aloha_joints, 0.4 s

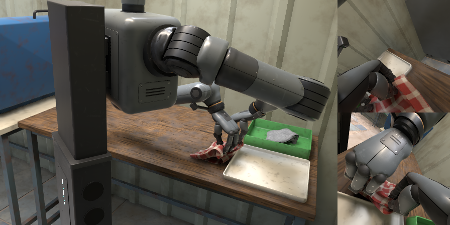R joints 56 51 -72 104 101 -54 -57, 477 -45 69, 1 0 -100, -30 95 -1, 0, tips 16 33 123, 24 50 125, 6 50 124, -13 48 121. L joints 12 18 -52 119 28 -75 -9, 382 -78 68, -1 2 -100, -30 95 2, 1, tips 13 -39 123, 24 -56 125, 6 -56 125, -13 -51 121. Torso joints 704. Base. Camera -332 -783 587, 51 77 -37, 84 -53 6
[0.212, 0.313, -0.911, 2.071, 0.483, -1.303, -0.161, 0.01, 0.013, -0.039, 0.123, 0.024, -0.056, 0.125, 0.006, -0.056, 0.125, -0.013, -0.051, 0.121, 0.982, 0.898, -1.262, 1.807, 1.757, -0.940, -0.992, 0.00, 0.016, 0.033, 0.123, 0.024, 0.050, 0.125, 0.006, 0.050, 0.124, -0.013, 0.048, 0.121, 0.704, 0.000, 0.000, 0.000]

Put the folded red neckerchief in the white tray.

[0.341, 0.195, -0.961, 1.886, 0.428, -1.256, -0.029, 0.00, 0.021, -0.069, 0.109, 0.022, -0.038, 0.117, 0.006, -0.047, 0.121, -0.013, -0.046, 0.119, 0.999, 0.903, -1.233, 1.664, 1.881, -1.060, -1.222, 0.00, 0.020, 0.064, 0.110, 0.022, 0.031, 0.116, 0.006, 0.041, 0.119, -0.013, 0.047, 0.121, 0.704, 0.000, 0.000, 0.000]
